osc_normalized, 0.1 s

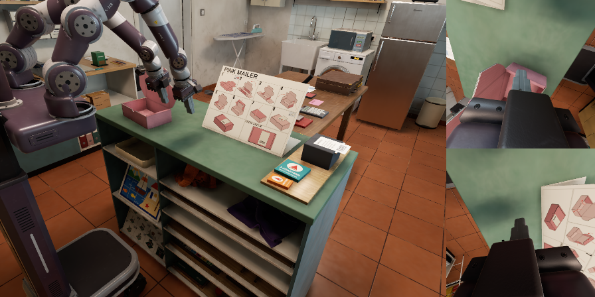R 469 -295 133, 29 2 -96, 96 4 29, 0. L 466 -140 138, 30 2 -95, -95 -4 -30, 0. Base. Camera -267 -1028 551, 69 52 -50, 62 -78 4

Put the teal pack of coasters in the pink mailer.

[-0.001, 0.007, 0.003, 0.000, 0.000, 0.000, 1.00, -0.001, 0.007, 0.001, 0.000, 0.000, 0.000, 1.00, 0.004, -0.021, -0.002]
